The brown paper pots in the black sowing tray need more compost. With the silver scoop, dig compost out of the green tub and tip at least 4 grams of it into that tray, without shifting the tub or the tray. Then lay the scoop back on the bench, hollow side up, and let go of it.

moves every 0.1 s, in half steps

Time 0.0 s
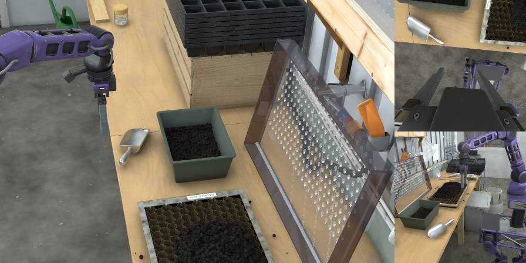C536 R442768614501600500521500402080e388685547

R500500500500500500480
R502510510502492500500
R508528527504480501500
R515546549508468499500
R517560563510456499500
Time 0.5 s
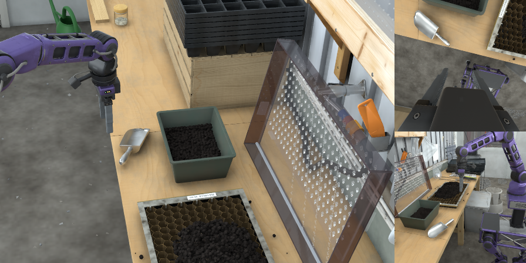C536 R444775622500600504539504408060e392688551

R518570571512450500500
R519572574514448500500
R522572572514448500500
R522572572514448500500
R520574568514450500500
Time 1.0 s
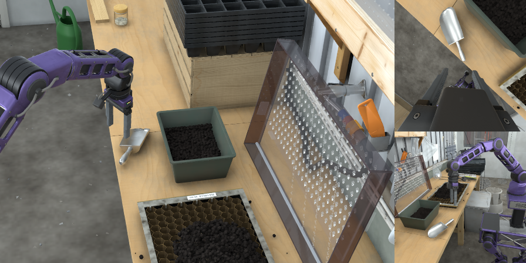C536 R449793640495599513575512435060e406703562

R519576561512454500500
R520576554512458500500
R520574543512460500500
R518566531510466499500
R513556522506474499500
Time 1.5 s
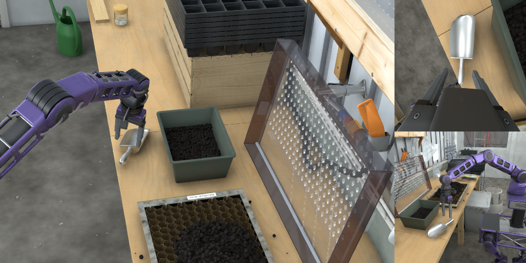C536 R455815654488597520595517473060e418723570

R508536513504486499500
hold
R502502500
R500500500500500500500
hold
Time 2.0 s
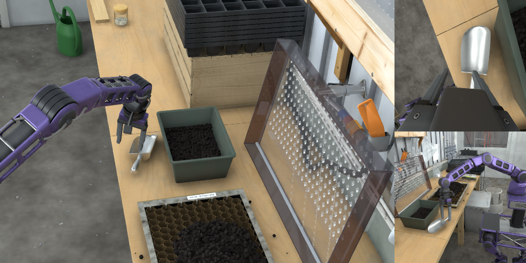C536 R456818655487597521596517477060e420728571

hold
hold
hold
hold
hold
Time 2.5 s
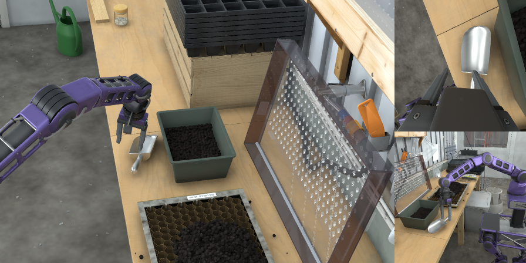C536 R455818655487597521596517477060e420728571

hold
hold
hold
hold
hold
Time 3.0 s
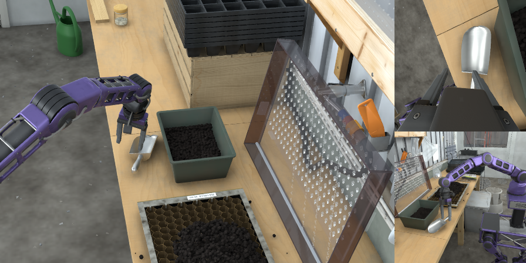C536 R455818655487597521596517477060e420728571

hold
hold
R504498499500498500488
R516490484500496500500
R531486468500494500500
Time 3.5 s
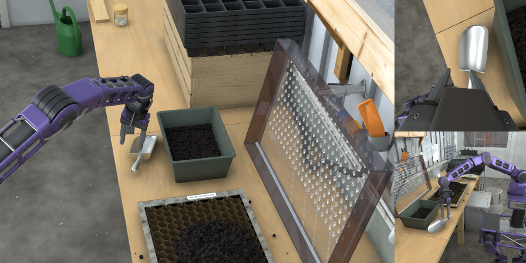C536 R458817653487597520596517479048e421727571

R538496463502494500500
R533514467500494500484
R519534479500496500500
R505548493
R495548503
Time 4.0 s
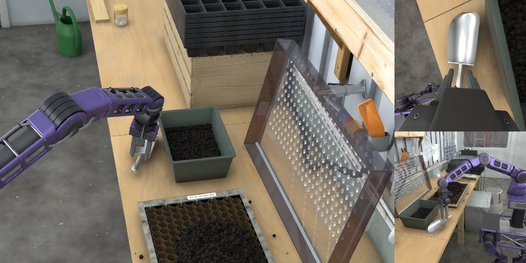C536 R464824647486597520597518483032e425730567

R495538509
R498524516
R501512518
R500504512
hold
